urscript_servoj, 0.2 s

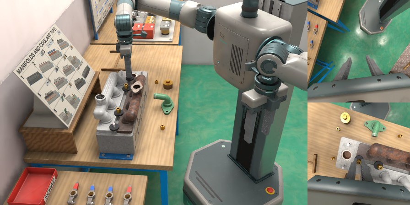R joints 100 65 -94 129 -83 92 -88, 454 -329 159, 0 0 -100, 47 88 -1, 16. L joints 140 79 -110 134 -63 105 -34, 354 402 289, 0 0 -100, -100 2 0, 58. Torso joints 616. Base. Camera 955 902 970, -36 -71 -60, -88 48 -4
servoj([1.7454, 1.1417, -1.6333, 2.2570, -1.4550, 1.6044, -1.5384]) # right
rq_move(222) # right
servoj([2.4397, 1.3851, -1.9130, 2.3356, -1.1003, 1.8272, -0.6016]) # left
rq_move(140) # left
set_torso([0.616])
set_base([0.000, 0.000, 0.0000])

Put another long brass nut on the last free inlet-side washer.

servoj([1.7581, 1.1417, -1.6531, 2.2596, -1.4597, 1.5902, -0.8918]) # right
rq_move(255) # right
servoj([2.4385, 1.3857, -1.9138, 2.3354, -1.1020, 1.8262, -0.6029]) # left
